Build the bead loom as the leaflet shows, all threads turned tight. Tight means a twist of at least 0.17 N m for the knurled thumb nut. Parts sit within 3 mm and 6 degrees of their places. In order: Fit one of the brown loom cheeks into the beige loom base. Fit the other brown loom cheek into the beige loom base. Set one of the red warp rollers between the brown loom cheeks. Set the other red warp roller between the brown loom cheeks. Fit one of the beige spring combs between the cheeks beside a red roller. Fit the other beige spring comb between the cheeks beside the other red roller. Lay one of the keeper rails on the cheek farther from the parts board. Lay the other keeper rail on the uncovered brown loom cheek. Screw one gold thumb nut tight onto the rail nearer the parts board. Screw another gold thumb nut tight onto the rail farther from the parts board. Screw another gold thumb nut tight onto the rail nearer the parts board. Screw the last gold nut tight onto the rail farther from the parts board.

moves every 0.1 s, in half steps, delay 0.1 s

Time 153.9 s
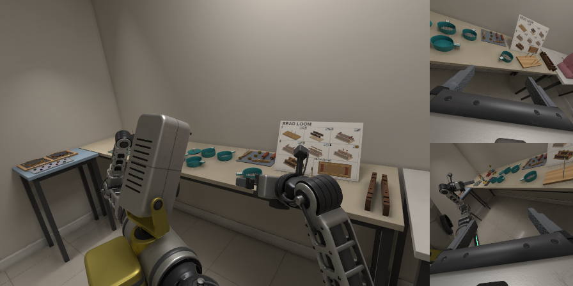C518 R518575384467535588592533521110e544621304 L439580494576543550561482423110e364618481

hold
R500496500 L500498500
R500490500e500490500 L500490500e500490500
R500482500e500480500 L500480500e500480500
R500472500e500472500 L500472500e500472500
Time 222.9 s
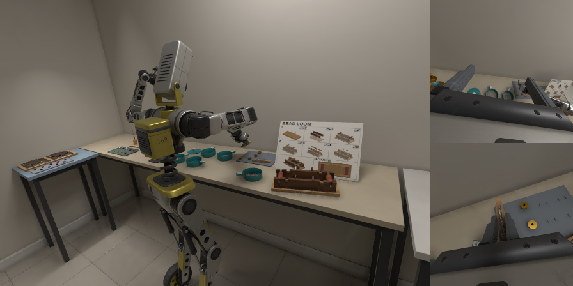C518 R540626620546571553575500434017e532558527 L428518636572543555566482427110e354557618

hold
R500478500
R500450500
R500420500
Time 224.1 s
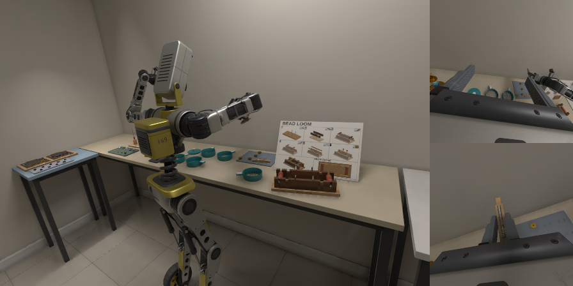C518 R545581628537554576576529442017e539543516 L427518636572543555566482427110e354557619

R550430516559494512500
R559428500557496510500
R569430483554496505500
R574434466549496500500
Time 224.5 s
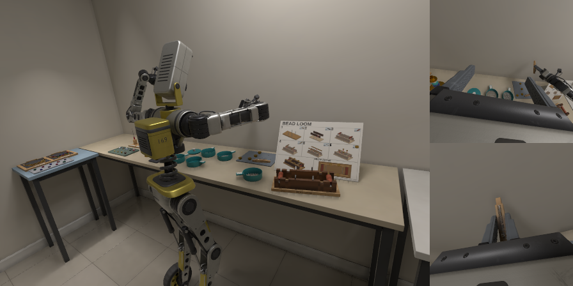C518 R557565628531521593575555463017e545554505 L428518636572543555566482427110e354557619

R577442453544498497500
R578450438540498494500
R578456426537498491500
R575466415529500486500
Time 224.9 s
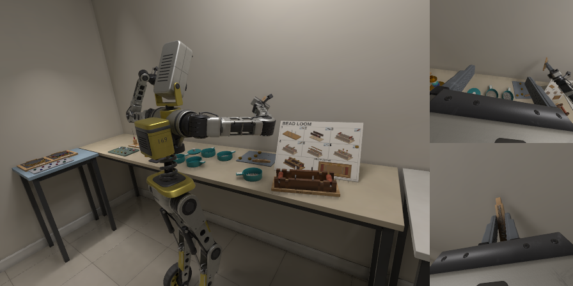C518 R574554616529491595578560482017e547569492 L428518636572543555566482427110e354557619

R570478408524500482500
R563488403518498481500
R557496399511498478500
R549506398503498476500
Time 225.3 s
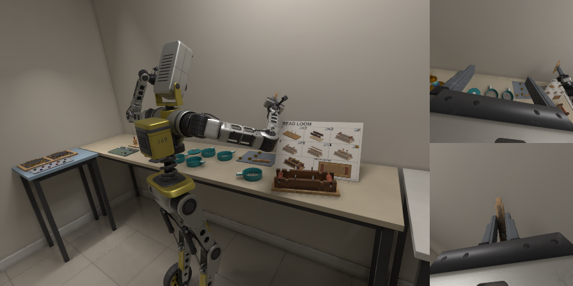C518 R588551595525474593586550491017e546579479 L428518636572543555566482427110e354557619

R541516398499498477500
R535526397490496478500
R531536396484496478500e492478419
R528544393478496479500
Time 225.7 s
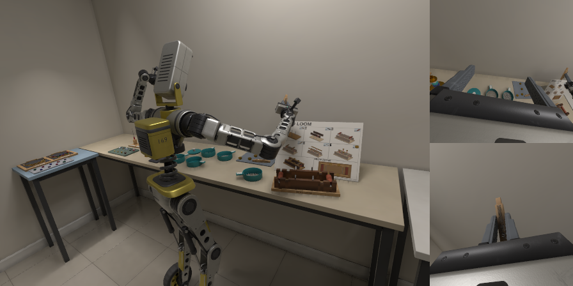C518 R596556572518477596594534490017e544579462 L428518636572543555566482427110e354557619

R524550395471498482500
R522556392462498484500
R519560389460498488500
R518564383455500491500
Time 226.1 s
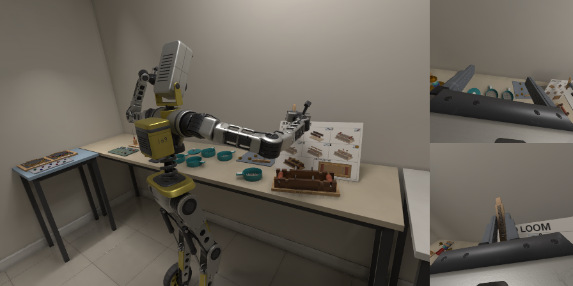C518 R601568548515500599597519485017e540569444 L428518636572543555566482427110e354557618

R517566379450502494500
R516562373445506497500
R515558366443508501500
R512552362442510502500
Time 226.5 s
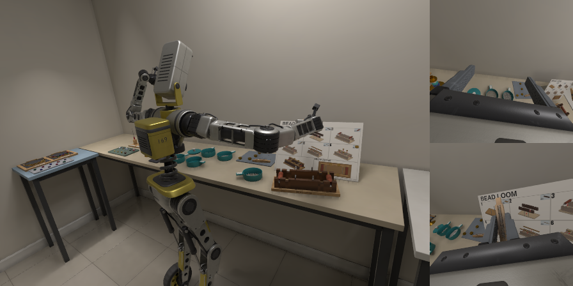C518 R604580524519533593597509477017e535561434 L428518636572543555566482427110e354557618

R510550361444512505500
R508556381452512506500
R506568409462510505500
R505588448477506503500
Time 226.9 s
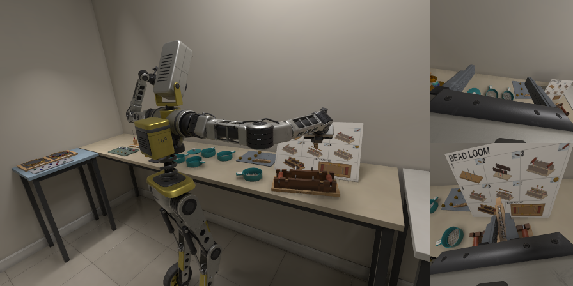C518 R607594494524567570594501466017e528554426 L427518636572543555566482427110e354557618

R503600476
R499608494498500500500
R500604500
R500586502
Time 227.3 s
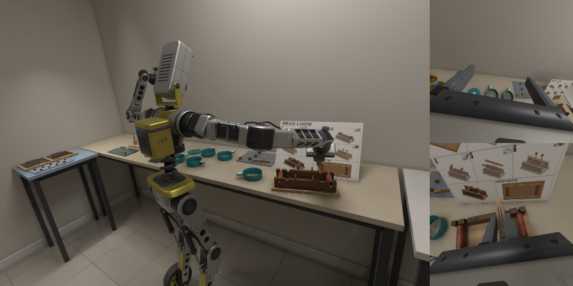C518 R607617491524570567594500466017e530558427 L428518636572543555566482427110e354557618

R500562500
R500532500
hold
hold
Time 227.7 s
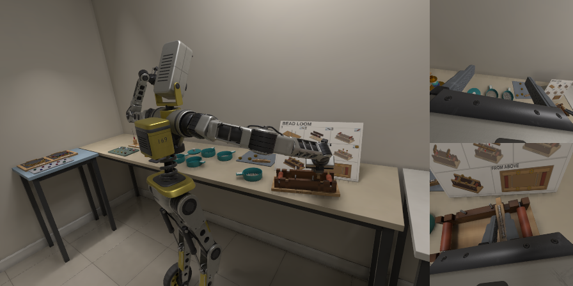C518 R607625491525570567594500466017e531561429 L428518636572543555566482427110e354557618

hold
hold
R509504496
R518510493
R517516495
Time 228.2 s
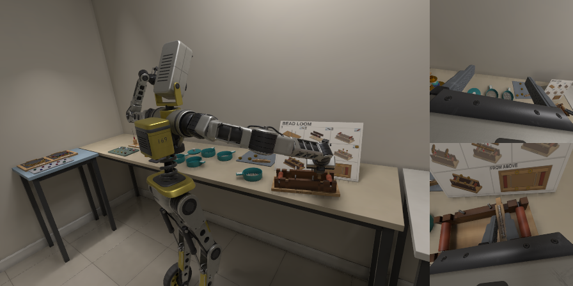C518 R609626491525570567594500466017e532562430 L427518636572543555566482427110e354557618

R513516497
R507516497
R502514498
hold
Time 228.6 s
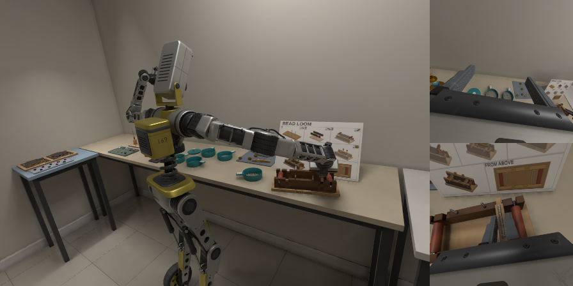C518 R611629490525570567594500465017e533564432 L428518636572543555566482427110e354557618

hold
hold
R500508500
R500516500
R500514500
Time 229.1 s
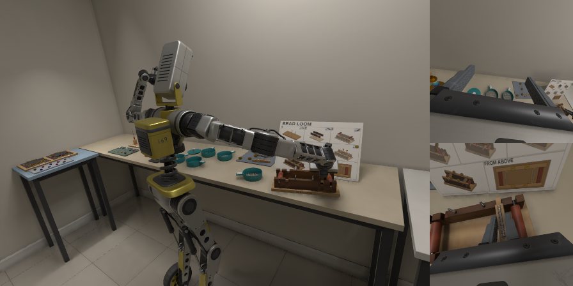C518 R611631490525570567594500465017e534565433 L427518636572543555566482427110e354557618

hold
hold
R500502500500500502512
hold
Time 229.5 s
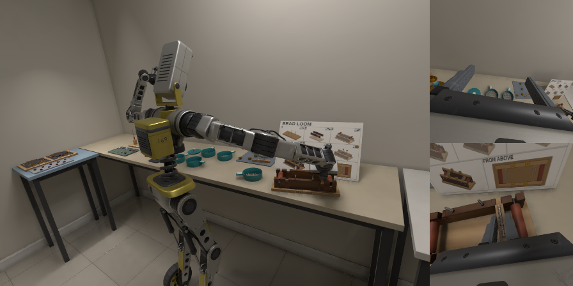C518 R611632490524571567594500465027e534565433 L427518636572543555566482427110e354557618

hold
hold
R500486500
R500466500
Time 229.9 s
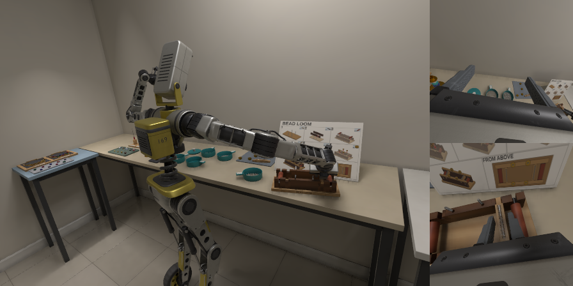C518 R611631490524571567594501465029e534565433 L428518636572543555566482427110e354557618

R497440504500502498505
R493418513500506500500
R486410530500514500500
R473418552498526502500
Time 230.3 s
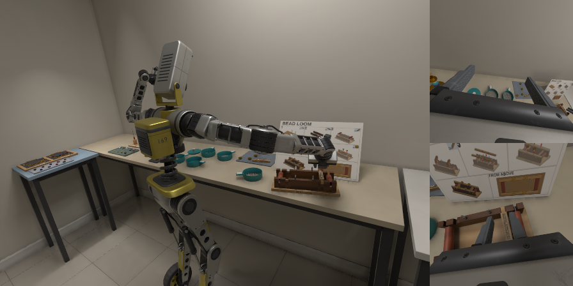C518 R609615493528571565592500460034e530558428 L428518636572543555566482427110e354557618

R464430568500532502500
R461438572502534500500
R459446571500534500500
R458456575500536502500
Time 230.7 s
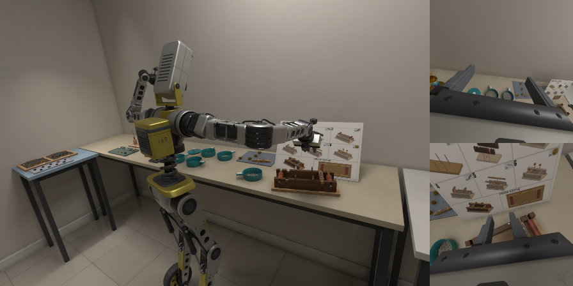C518 R602603506541571557581500442034e528554425 L428518636572543555566482427110e354557618

R457466579500536502500
R454480585500538500500e542522545
R449488592500540500500
R445492597500542500500
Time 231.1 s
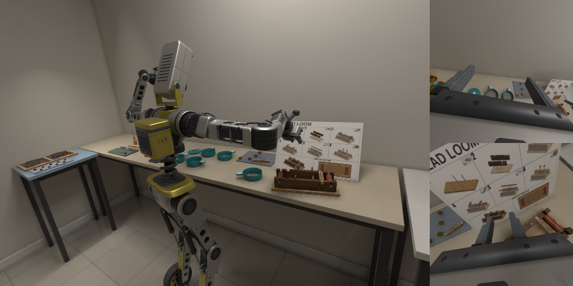C518 R590596526556572542560500420034e536559435 L428518636572543555566482427110e354557618

R443498599500542500500
R443500599500542500500
R442502596500542500500
R442508594500542500500e525522658
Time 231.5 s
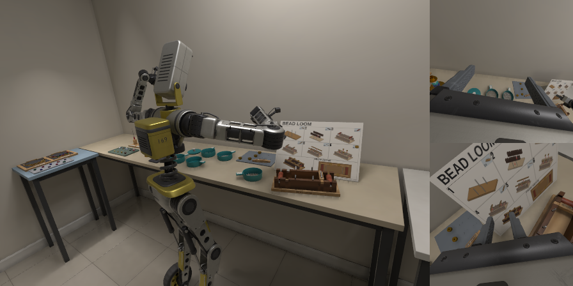C518 R579596545565572525536500407034e546566456 L428518636572543555566482427110e354557618

R442516592500542502500e511496655
R444534584500540502500e500476641
R450554574500540500500e486478630
R456574565500540500500e474484619
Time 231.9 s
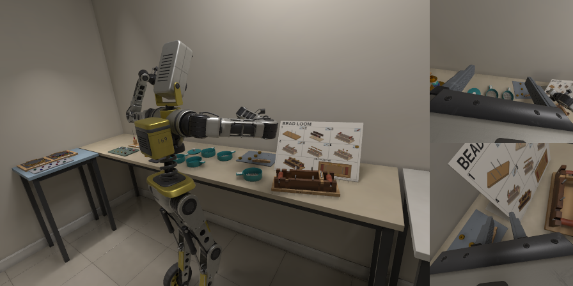C518 R565603566570572501502500400034e547566496 L427518636572543555566482427110e354557619

R460590557500540500500e463488613
R461598553502540500500e448502614
R462598554502540502500e434528605
R466582544502532502500
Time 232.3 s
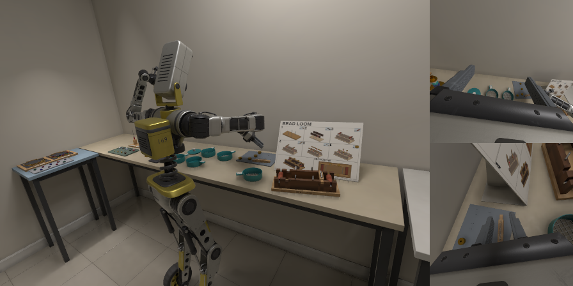C518 R558621577568572483476500403034e540565515 L428518636572543555566482427110e354557619

R475562532502524500500
R486534518502514500500
R494512507
hold
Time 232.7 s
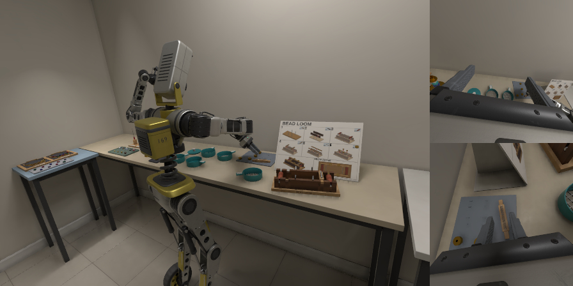C518 R553632583564572473461500408034e527572529 L428518636572543555566482427110e354557618

hold
R514516493
R527532489
R527546487
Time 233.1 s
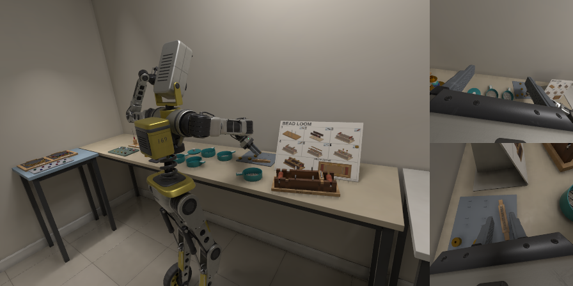C518 R556635581564572473461500408034e528574528 L427518636572543555566482427110e354557618

R518550491
R507542495
R502526500
R500512500
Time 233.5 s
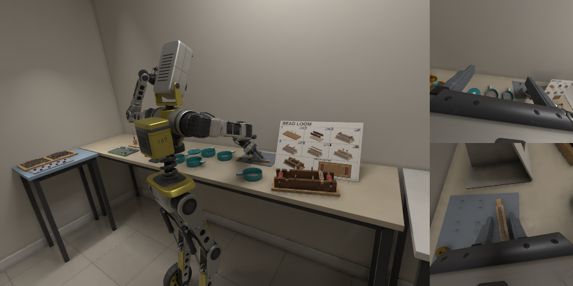C518 R558644580564572473461500408034e526578528 L428518636572543555566482427110e354557618

R500504500
hold
R500500500498500500466
hold
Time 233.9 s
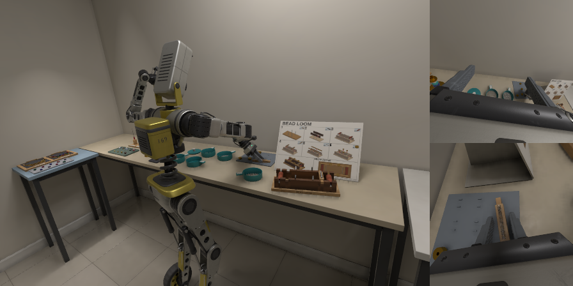C518 R558644580564572473461500408032e525579528 L428518636572543555566482427110e354557618

hold
hold
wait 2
R501468496500496500500
R504438491500490500500
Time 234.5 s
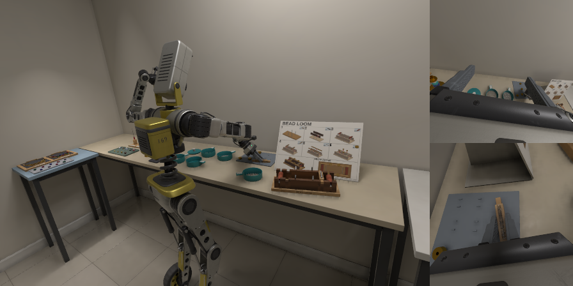C518 R558644580564572473461499408017e527577527 L428518636572543555566482427110e354557618

R509420477502478500500
R510418461500466502500
R514412452500458502500
R514406450500454500500
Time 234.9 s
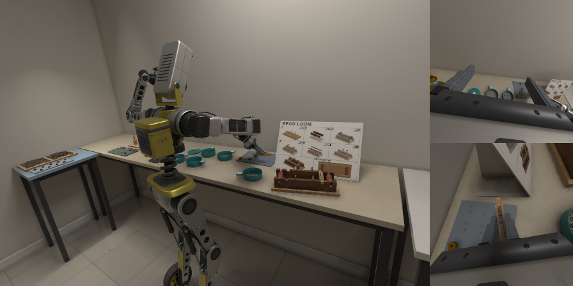C518 R560629575567572484477500403017e538569517 L428518636572543555566482427110e354557618

R513408446500452500500
R515416438498450500500
R517438426498450500500
R518466410500450500500
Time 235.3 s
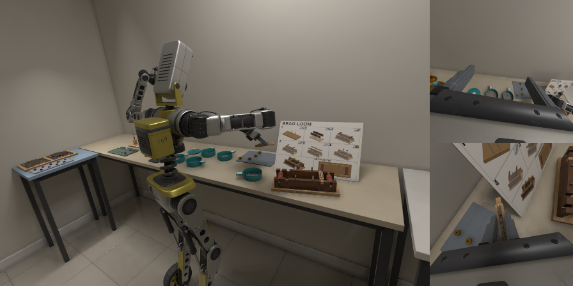C518 R563609563568572508512500401017e549556492 L428518636572543555566482427110e354557618

R519488398500452500500e484484321
R518498393500452500500e460492318
R518504393500450502500
R518508393500450502500
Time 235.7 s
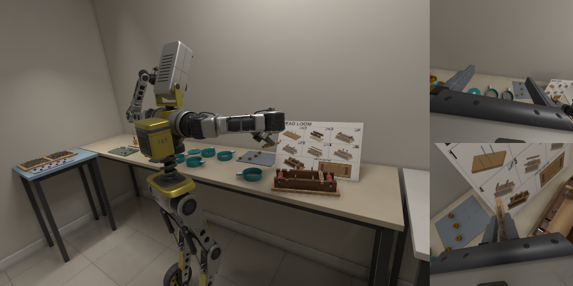C518 R567605542561572533548500412017e546552455 L428518636572543555566482427110e354557619

R514520401500452500500
R512534413500452500500
R510544422500456500500
R509548436500462498500
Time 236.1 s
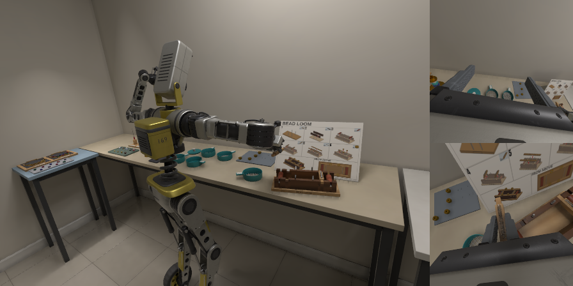C518 R570611519542573554579501438017e523555421 L427518636572543555566482427110e354557618

R507552448500466498500
R505552454500470500500
R504546460498472500500
R503534468498478500500
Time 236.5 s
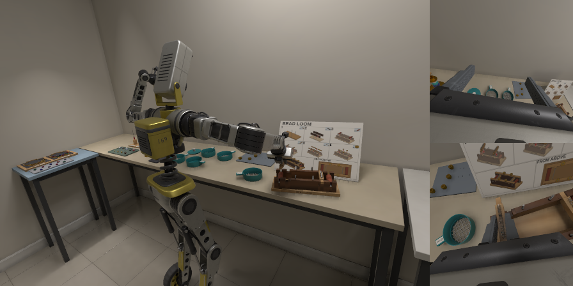C518 R572622508528573563591501458017e519554418 L428518636572543555566482427110e354557618

R501518484500488500500
hold
hold
hold
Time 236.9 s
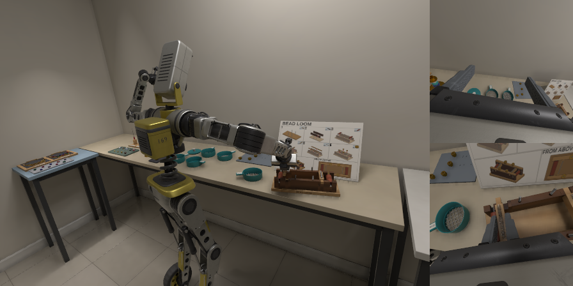C518 R572625504523573565594501465017e519554418 L428518636572543555566482427110e354557618

hold
R507506497500500498500
R515514495
R515518495500502500500
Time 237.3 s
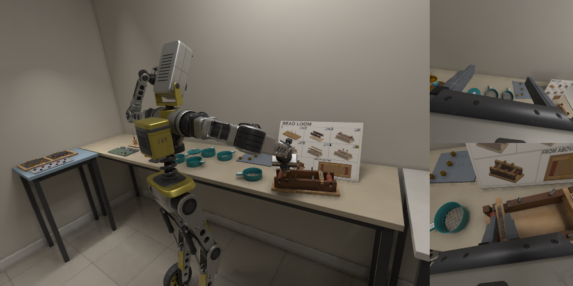C518 R573626504524572565594500466017e519554418 L427518636572543555566482427110e354557618

R511518496500502500500
R504516499
R500512500
R498508500
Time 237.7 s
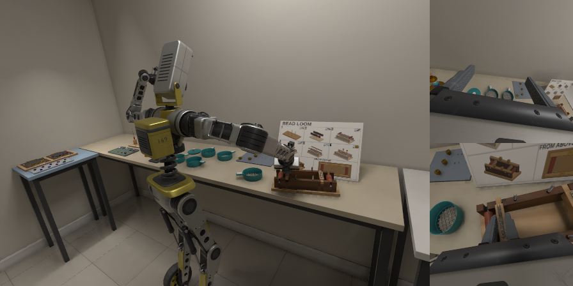C518 R575630504525572565594500465017e521555420 L428518636572543555566482427110e354557618

R500502500
hold
hold
R500508500
R500516500
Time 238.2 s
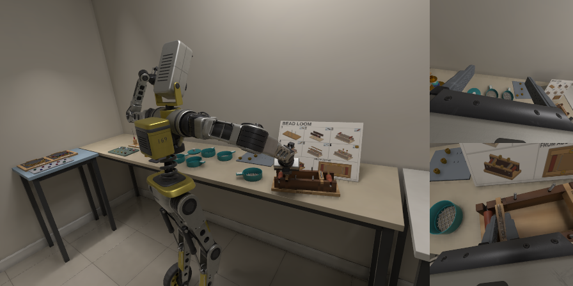C518 R575630504524572565594500465017e522555420 L428518636572543555566482427110e354557618

R500512500
R500504500
hold
hold
R500502500500500500512
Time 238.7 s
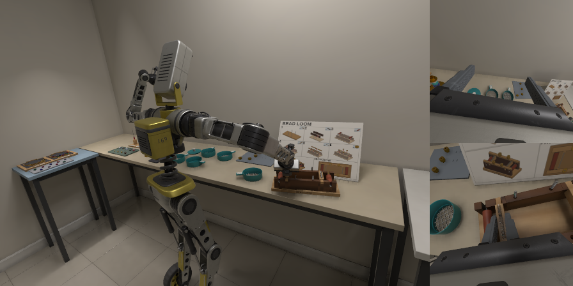C518 R575632504525572565594500465017e522555420 L427518636572543555566482427110e354557618

hold
hold
hold
R500488500
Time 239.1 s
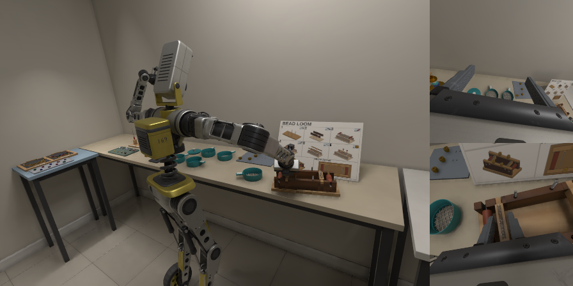C518 R575632504524572565594500465029e522555420 L428518636572543555566482427110e354557618

R500466500
R502438502500504500500e475500483
R506410509500514500500e469502479
R513392517502526498500e477502485
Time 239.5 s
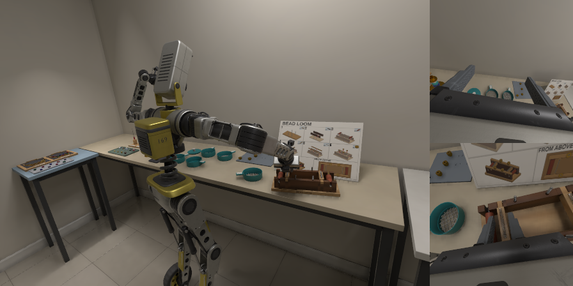C518 R575625504525572564593500464029e519555418 L428518636572543555566482427110e354557618

R520386522502536498500
R520400522502538498500
R515422517502532498500
R510452510502520500500
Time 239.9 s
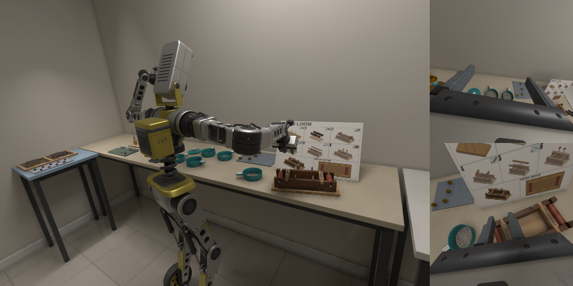C518 R579600508542571556581499441029e518554417 L428518636572543555566482427110e354557618

R505480505502508500500
hold
hold
R498502500
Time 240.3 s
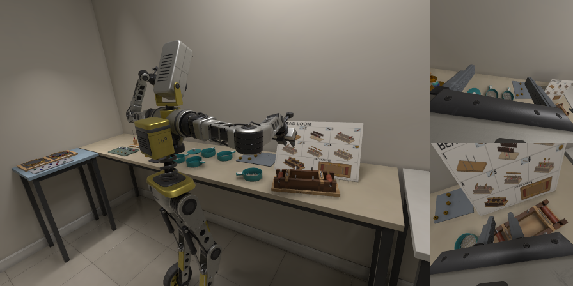C518 R580595509546570554577500436029e518554417 L428518636572543555566482427110e354557618

B500500499
B499500495
B498500488
B497500481
B496500475
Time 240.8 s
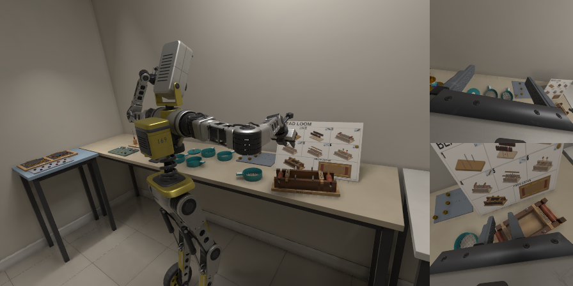C518 R579596505547570553575500434029e514554414 L430518636573543553564482426110e357557620

R500500498 B496500470
B495500464
L502500500 B494500458
R500500498 B493501452
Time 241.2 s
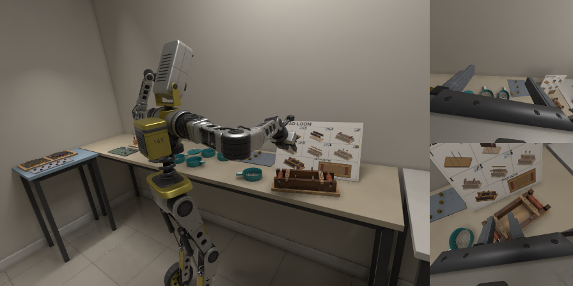C518 R577596492551570549570500428029e506554407 L439518634577543547558482421110e364557625

B492501447
L500500500 B491500443
B491500438
B490501434
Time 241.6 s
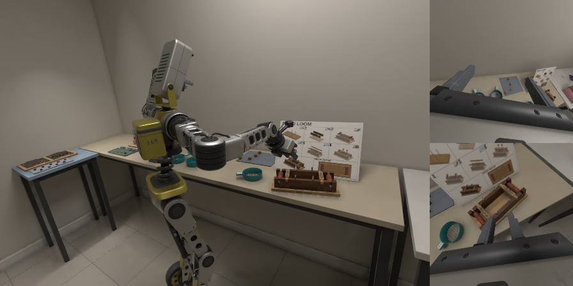C518 R567596464559570539556500417029e478554391 L458518628584543532543482411110e385557633

B490501430
R498498500 B489501427
L500500498 B489501423
B488501421
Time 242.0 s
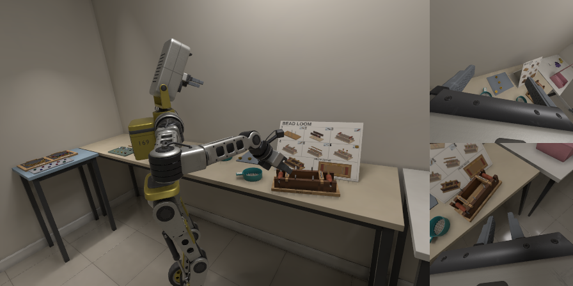C518 R552596437565570528539500408029e455554383 L475518619589543516526482405110e402557637

R500500500500502500500 L500500500 B488500419
B488500417
B488501416
B487502415
